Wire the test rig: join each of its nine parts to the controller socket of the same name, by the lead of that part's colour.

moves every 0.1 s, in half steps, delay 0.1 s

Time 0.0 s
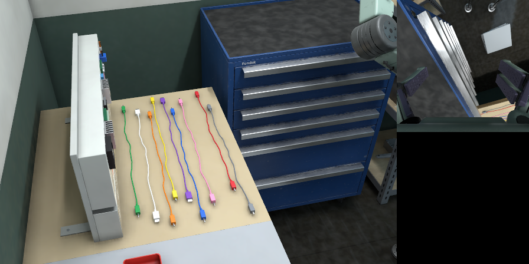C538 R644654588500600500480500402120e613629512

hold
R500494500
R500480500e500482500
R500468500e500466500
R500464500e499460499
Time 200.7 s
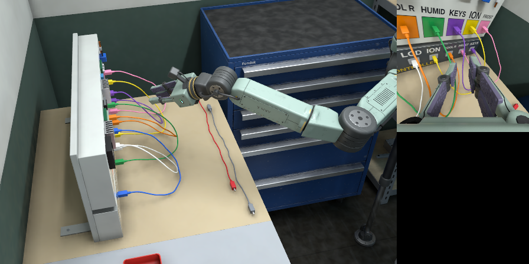C538 R466682531424544548538470588023e596676475

R535532584501540499500
R535534584501540499500
R534534582501538499500
R535534584500540500500
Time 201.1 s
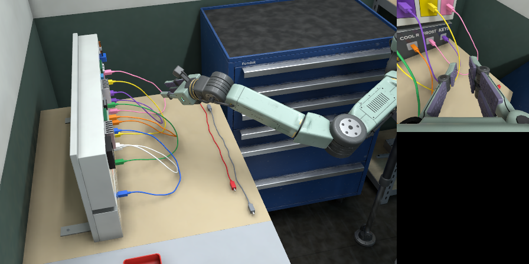C538 R474689549441544568561469573023e593685479

R535534584500540500500
R536536582501540499500
R535538581500538497500
R535542578499538499500
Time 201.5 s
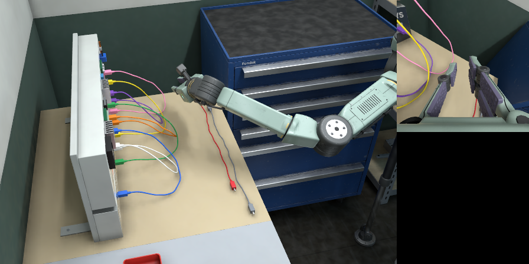C538 R482698568466544583581469550023e586692489

R535544578500538500500
R531542571501536499500
R528538562500532497500
R521528547500526500500
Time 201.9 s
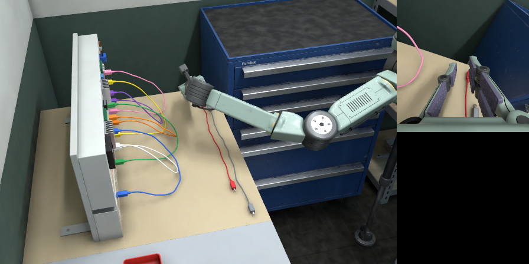C538 R488706582487544589590468529023e581695498

R515522535500518500500
R508512517500508500500
hold
hold
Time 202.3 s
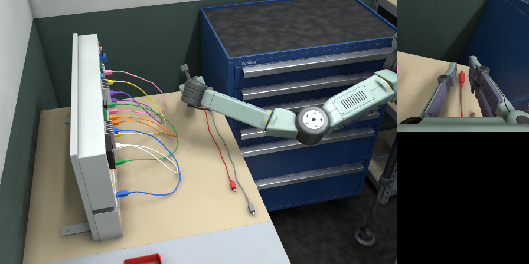C538 R491710588497544590593468519023e578695505

hold
R503518503
R508536506499500499500
R511540506
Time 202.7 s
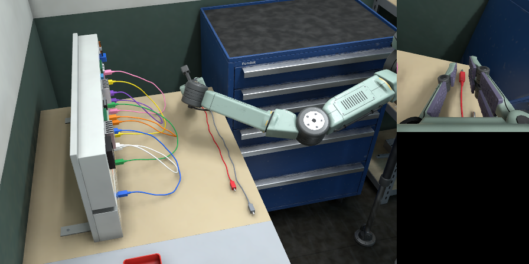C538 R492712589497544590593468519023e578696505

R511532503
R510528501
R508526503499500501500
R504516501
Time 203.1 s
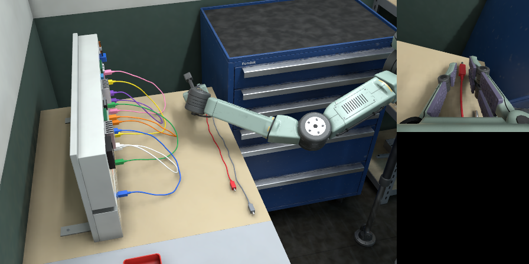C538 R494719589497545589593468519023e580700504

hold
hold
R500502500500500500477
hold
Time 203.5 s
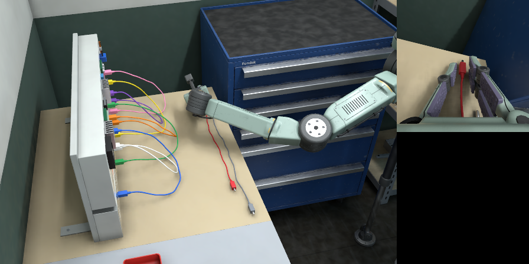C538 R494720590496545589593468520023e581702504

hold
hold
hold
hold
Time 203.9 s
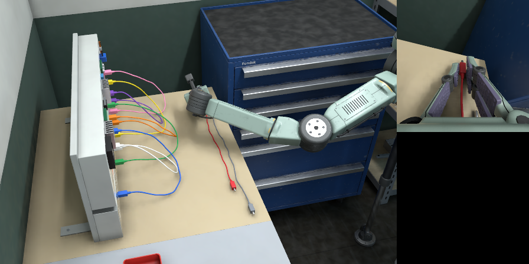C538 R494720590497545589593468519013e581702504

hold
R499504499
hold
hold
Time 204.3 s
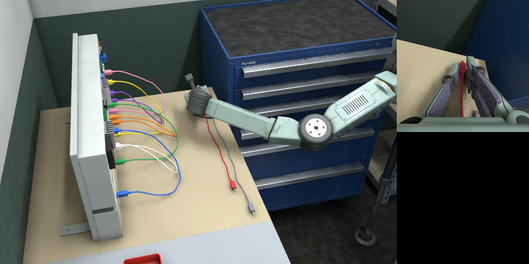C538 R494720590496545589593469519012e581702503

R490478490499498499500
R480454477499494499500
R478442449499484501500
R482452419500474503500
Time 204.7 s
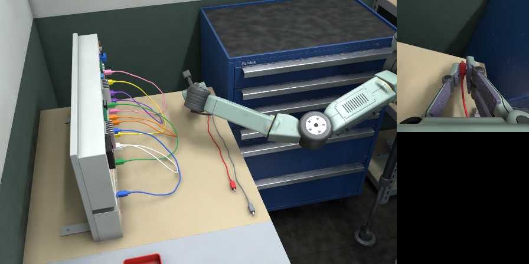C538 R491712585492546589592469525012e581698501

R482456397500466503500
R482460394500466503500
R482462394500466503500
R482464394500464503500
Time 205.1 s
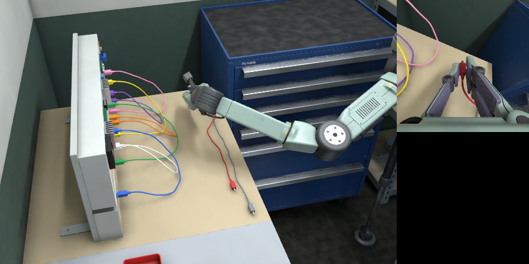C538 R488704565472545584585470544012e588697489

R482464391499462501500
R483466392497464503500
R482466391497466503500
R483468392499466501500
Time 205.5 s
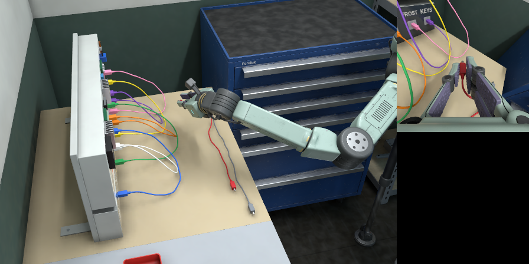C538 R484697542449546573570473566012e598694476

R482468388497464503500
R482468391497462503500
R482468388496462501500
R484470390497464500500
